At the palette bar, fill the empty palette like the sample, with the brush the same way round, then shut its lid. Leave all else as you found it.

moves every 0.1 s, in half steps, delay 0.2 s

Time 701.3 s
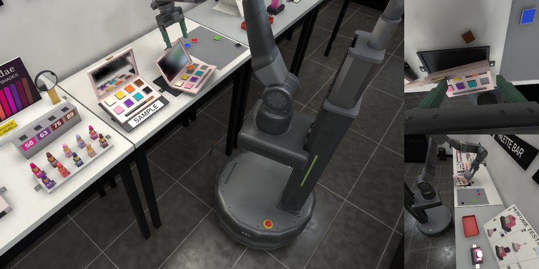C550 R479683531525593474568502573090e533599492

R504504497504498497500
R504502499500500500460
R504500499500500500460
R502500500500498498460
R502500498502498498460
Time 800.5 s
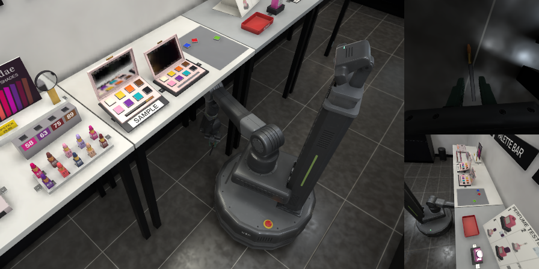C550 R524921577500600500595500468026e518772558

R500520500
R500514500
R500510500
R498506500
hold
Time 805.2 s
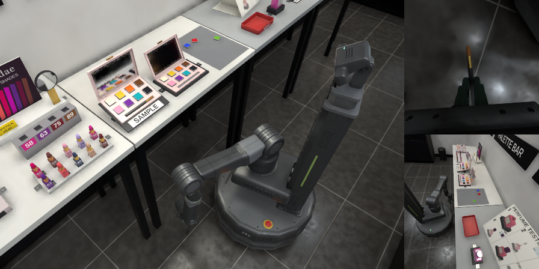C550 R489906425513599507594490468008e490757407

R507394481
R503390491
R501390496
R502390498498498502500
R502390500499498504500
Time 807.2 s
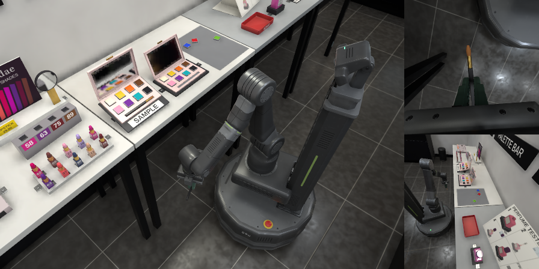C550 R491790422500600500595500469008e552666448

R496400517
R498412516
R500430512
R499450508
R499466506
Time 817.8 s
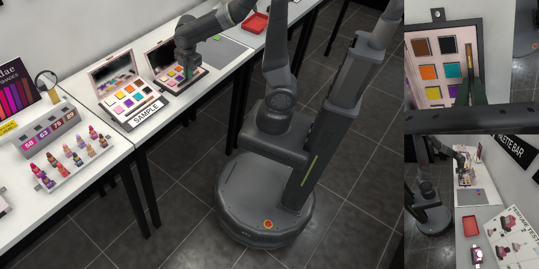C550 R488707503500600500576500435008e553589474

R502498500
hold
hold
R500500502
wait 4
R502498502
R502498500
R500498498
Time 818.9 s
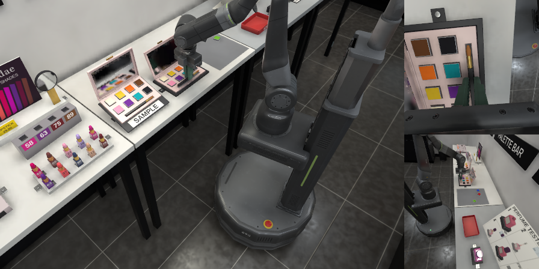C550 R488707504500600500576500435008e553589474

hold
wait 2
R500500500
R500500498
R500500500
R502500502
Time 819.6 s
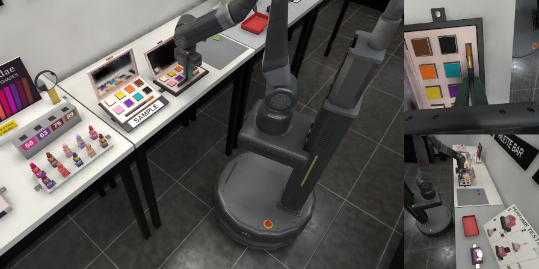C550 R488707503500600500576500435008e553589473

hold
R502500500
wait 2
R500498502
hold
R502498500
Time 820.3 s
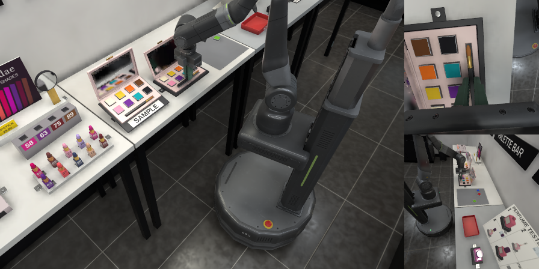C550 R488707503500600500576500435008e553589474

hold
R502498498
hold
hold
hold
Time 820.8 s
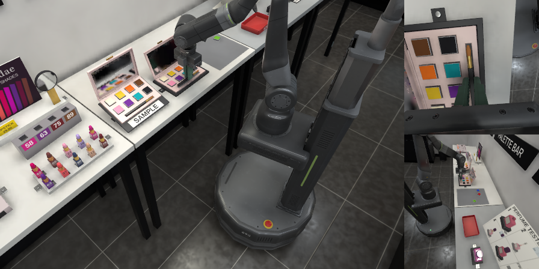C550 R488707503500600500576500435008e553589474

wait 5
R502506500
R502512500500500500505
R502510500
hold
hold
hold
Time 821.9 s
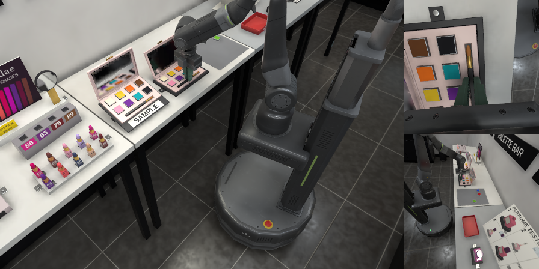C550 R488709503500600500576500435013e552589474

hold
R502492500
R502482500
R502472500500492500500
R500466502500484500500
R493456507500474500500
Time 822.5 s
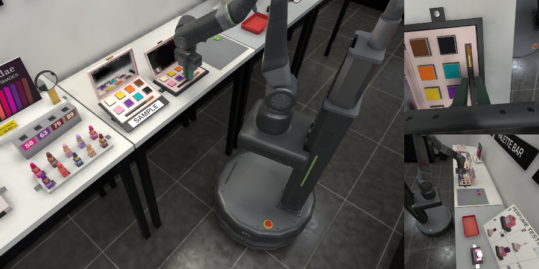C550 R488706503500600500576500435013e554589473

R486446512500466500517
R475446522500462500500
R468450529500462500500
R462458532500462498500
R461462534500462498500
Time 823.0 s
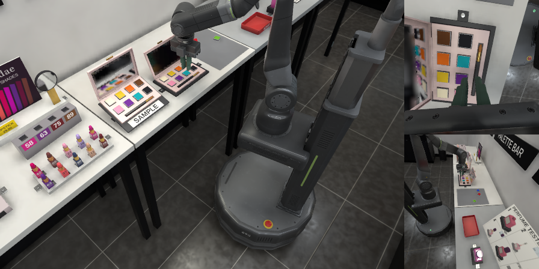C550 R484693507500600500591500459014e557588474

R461464536500462500500
R461464536500460500500
R461464534500462500500
R459466535500462500500
R459466537500462502500
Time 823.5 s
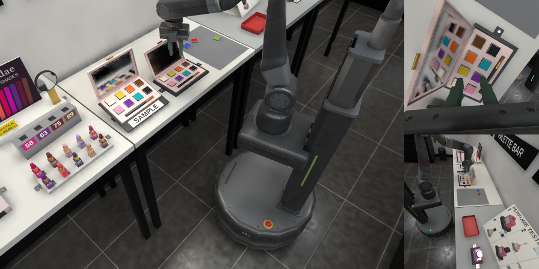C550 R474683516501600500600499494030e549591477

R457468537500462502500
R455474539500462500500
R455484539500462500500
R456494541500462500500
R457504539500462500500
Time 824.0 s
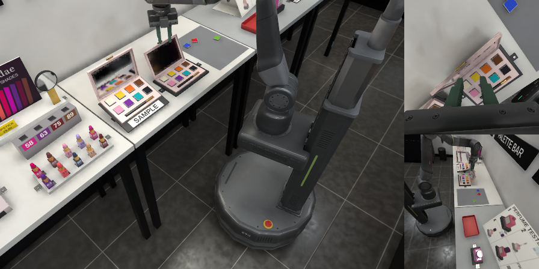C550 R462676526500600500596500529030e538595483

R468522527500462500500
R484534515500462500500
R499534504500462502500
R504530497500464502500
R505520495500470502500
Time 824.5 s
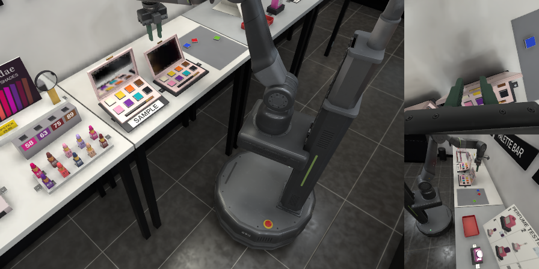C550 R453680534501600500579500561030e530600487

R504514497500478500500
R502506500500488500500
hold
hold
hold
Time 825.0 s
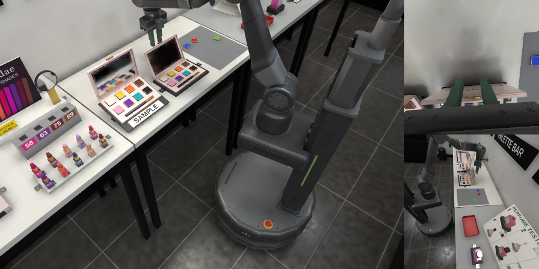C550 R453685533500600500565500576030e529600487

hold
R507496495
R514494488
R525492478
R534492471
R545488463
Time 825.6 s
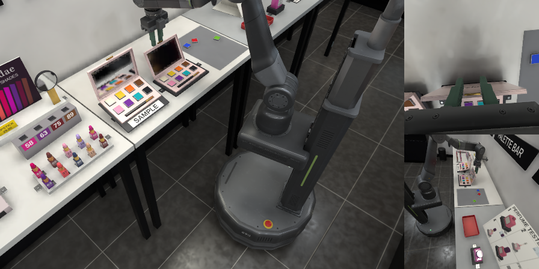C550 R456684531500600500565500576030e532598486

R552488456
R556492453
R556500453
R556510453
R554518455
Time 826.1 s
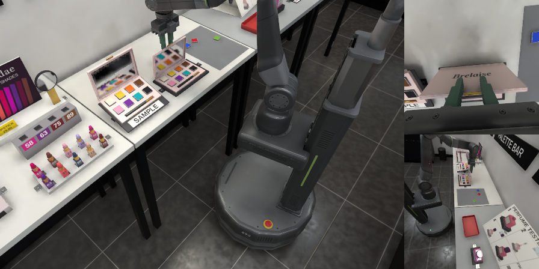C550 R468682521500600500565500576030e543593480

R550526458
R546536459
R543544463
R538550468
R531550475
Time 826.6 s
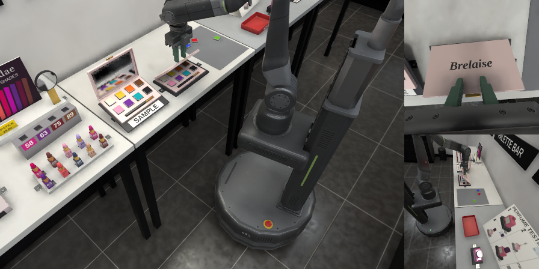C550 R482691509500600500565500576030e556589474

R524548482
R514542488
R509536493
R505524495
R506516497
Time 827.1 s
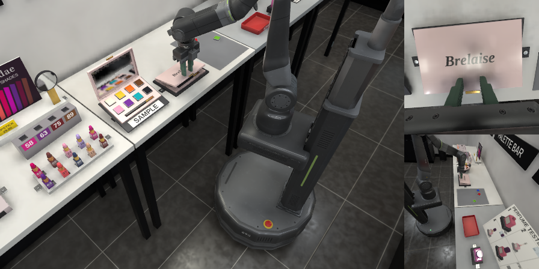C550 R487703504500600500565500576030e554589474

R504512497
R502510500
R502510500
R502516500
R502518500
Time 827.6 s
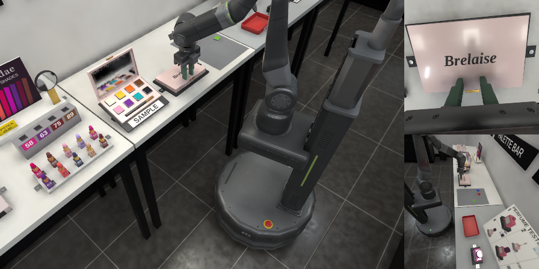C550 R488705504500600500565500576030e553589474

R502520500
R502522500
hold
hold
hold
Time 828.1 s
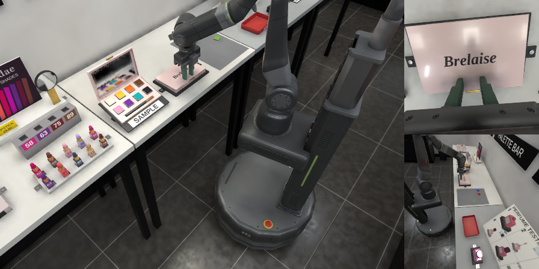C550 R488706504500600500565500576029e553589474

hold
hold
R502522500
R502524500
R502526500
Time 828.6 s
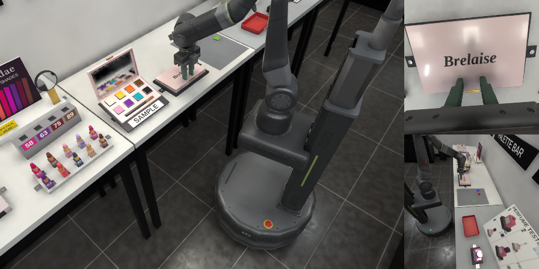C550 R488706504500600500565500576030e553589474

R502528500
hold
hold
hold
hold
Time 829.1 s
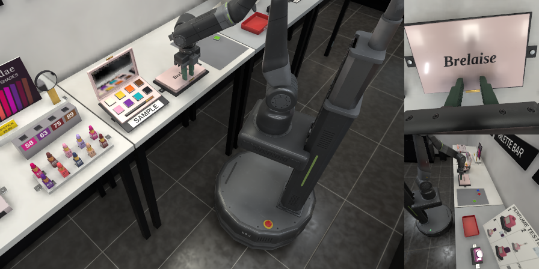C550 R488706504500600500565500576030e552589474

hold
hold
R502526500
R502528500
R502530500
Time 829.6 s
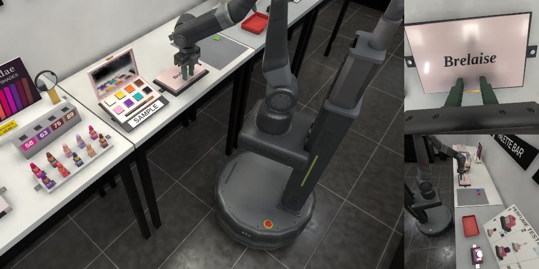C550 R488706504500600500565500576030e552589474

R502530500
R502530500
hold
hold
hold
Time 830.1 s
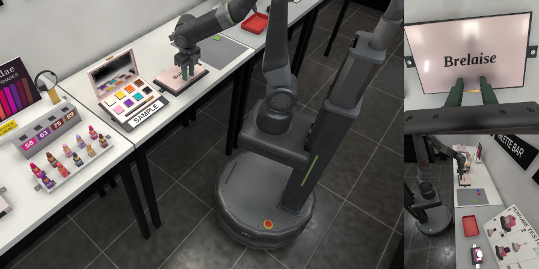C550 R488707504499600500565500576030e552589474

hold
hold
hold
hold
hold
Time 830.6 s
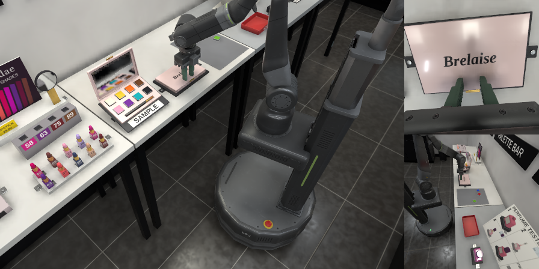C550 R488707504499600500565500576030e552589474

hold
hold
hold
hold
hold
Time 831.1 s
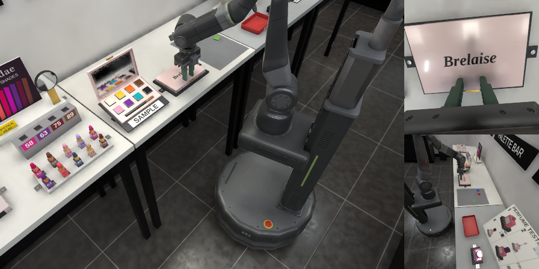C550 R488707504499600500565500576030e552589474

hold
hold
hold
hold
hold
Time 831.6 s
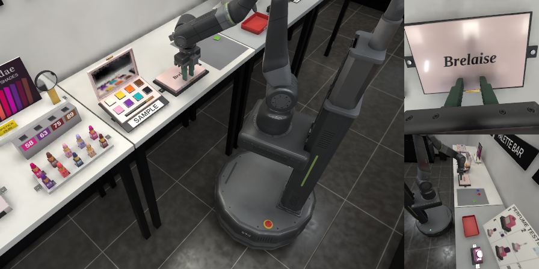C550 R488707504499600500565500576030e552589474

hold
hold
hold
hold
hold
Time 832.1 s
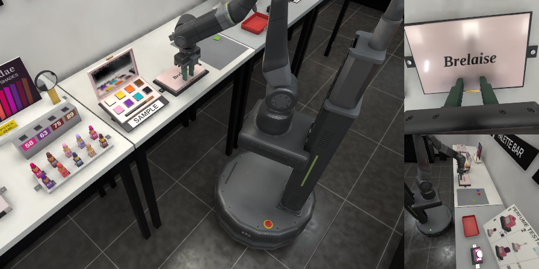C550 R488707504499600500565500576030e552589474

hold
hold
hold
hold
hold
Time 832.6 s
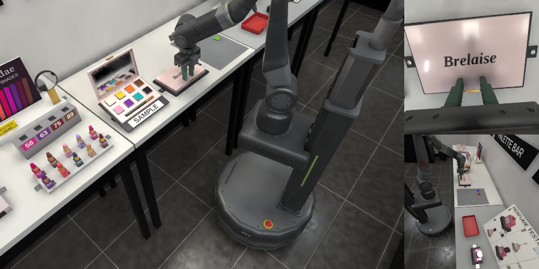C550 R488707504499600500565500576030e552589474

hold
hold
hold
hold
hold
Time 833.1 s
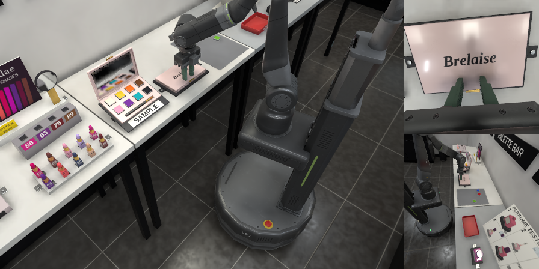C550 R488707504499600500565500576030e552589474

hold
hold
hold
hold
hold
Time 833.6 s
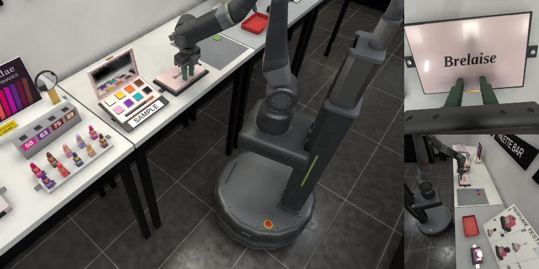C550 R488707504499600500565500576030e552589474

hold
hold
hold
hold
hold
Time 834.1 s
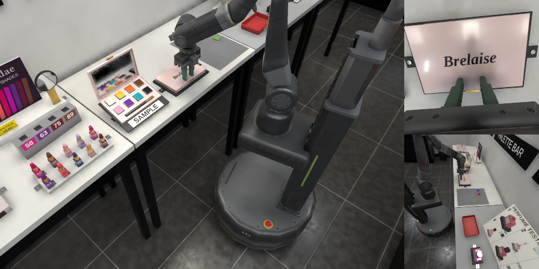C550 R488707504499600500565500576030e552589474

hold
hold
hold
hold
hold
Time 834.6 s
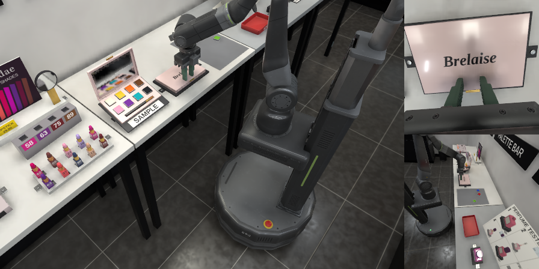C550 R488707504499600500565500576030e552589474

hold
hold
hold
hold
hold
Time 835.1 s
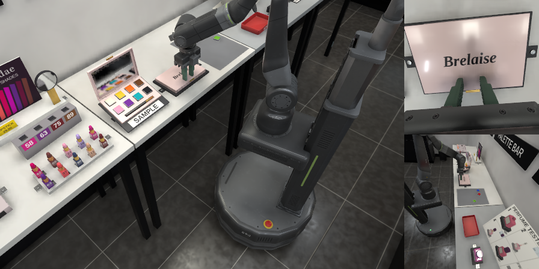C550 R488707504499600500565500576030e552589474

hold
hold
hold
hold
hold
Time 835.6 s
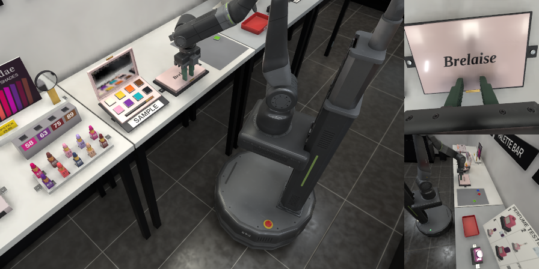C550 R488707504499600500565500576030e552589474

hold
hold
hold
hold
hold
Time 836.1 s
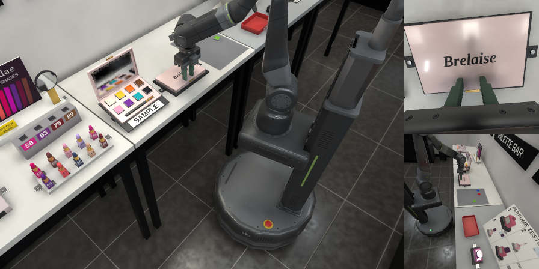C550 R488707504499600500565500576030e552589474

hold
hold
hold
hold
hold
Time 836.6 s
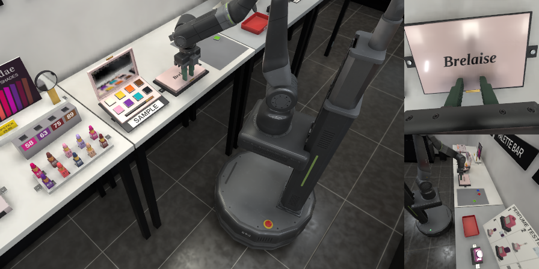C550 R488707504499600500565500576030e552589474

hold
hold
hold
hold
hold
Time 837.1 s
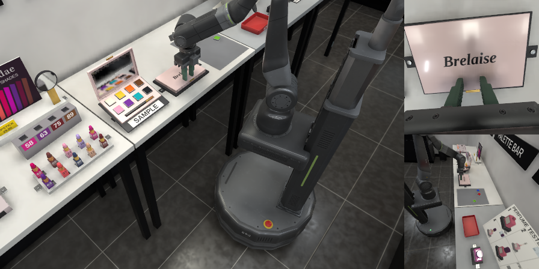C550 R488707504499600500565500576030e552589474

hold
hold
hold
hold
hold
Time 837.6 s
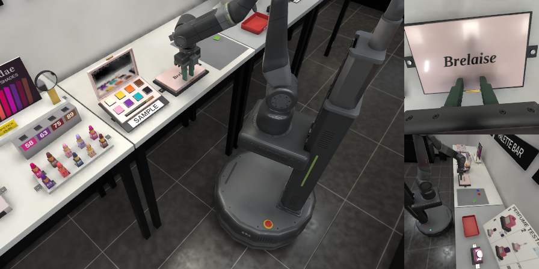C550 R488707504499600500565500576030e552589474

hold
hold
hold
hold
hold
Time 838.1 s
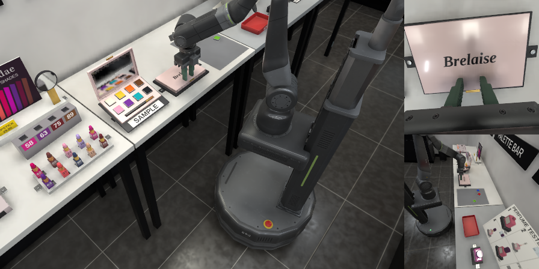C550 R488707504499600500566500576030e552589474

hold
hold
hold
hold
hold
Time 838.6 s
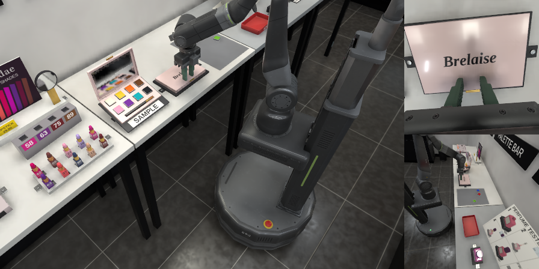C550 R488707504499600500566500576030e552589474

hold
hold
hold
hold
hold
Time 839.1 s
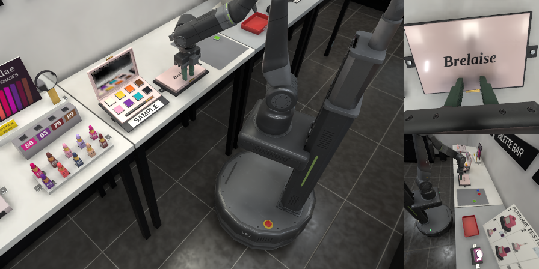C550 R488707504499600500566500576030e552589474

hold
hold
hold
hold
hold
